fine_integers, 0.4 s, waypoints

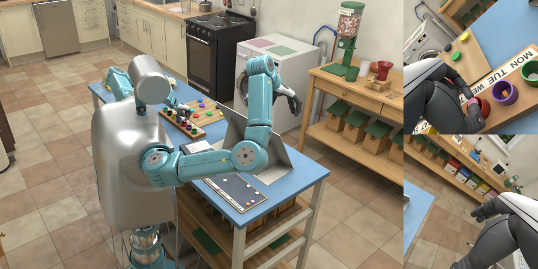R 489 -230 488, 0 0 -100, 100 0 0, 96, tips 15 -12 123, 21 106 124, 4 106 125. L 374 536 55, 0 0 -100, -91 -41 0, 4, tips 18 -33 107, 19 -59 109, 6 -44 64. Base. Camera -134 -1122 1090, 29 79 -55, 94 -35 0
48868,-23036,48760,-22194,-22206,-13,9600,1501,-1201,12308,2122,10563,12425,404,10632,12533,37424,53593,5523,26329,-17094,24,376,1836,-3277,10656,1864,-5867,10873,649,-4440,6426,0,0,0

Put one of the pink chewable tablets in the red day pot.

48876,-23062,48745,-22211,-22213,6,9600,1500,-1198,12308,2123,10560,12426,403,10630,12534,37574,54385,4768,26436,-17020,11,92,1844,-3555,10505,1929,-5435,10664,650,-4442,6416,17,50,-5
